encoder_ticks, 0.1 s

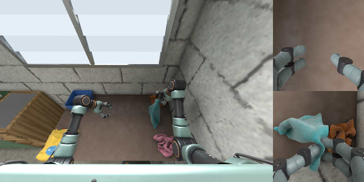R joints 17 -1 102 9 -107 3, 534 -191 256, 20 17 -96, 98 -1 21, 0, tips 0 -7 142, 12 11 145, -12 10 145. L joints 3 17 106 42 -94 9, 467 219 204, 17 -42 -89, -98 -4 -17, 40, tips 0 29 146, 12 -28 147, -12 -28 147. Torso joints 941. Base. Head 0 50. Camera 131 1 858, 64 0 -77, 0 -100 0
2245,2032,3211,2146,828,2088,0,0,-7,142,12,11,145,-12,10,145,2078,2247,3249,2527,980,2155,40,0,29,146,12,-28,147,-12,-28,147,941,0,0,2048,2049,2618

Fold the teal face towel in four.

2264,2010,3248,2165,808,2107,0,0,15,129,12,-10,135,-12,-10,136,2078,2247,3249,2527,980,2155,40,0,29,146,12,-28,147,-12,-28,147,941,0,0,2048,2049,2617
